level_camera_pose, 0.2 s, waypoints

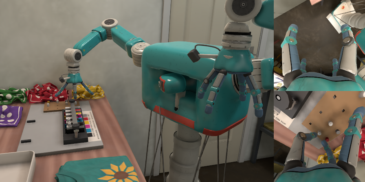R -314 415 1200, 0 100 -1, -29 1 96, 21, tips 0 -17 123, 94 0 111, 0 17 123, -90 0 114. L 216 187 524, 0 100 -1, -64 1 77, 126, tips 0 73 123, 73 0 123, 0 -73 123, -73 0 123. Base. Camera 488, 1 30 95, 100 -3 0
R421604550500600499471501596021t500500500i500500500m500500500r500500500 L554547381500600499436501577126t500500500i500500500m500500500r500500500 B500500500

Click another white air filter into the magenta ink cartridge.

R421607550500600499471501596021i503500497m500501500r497500497 L554547381500600500436500577126 B499500500
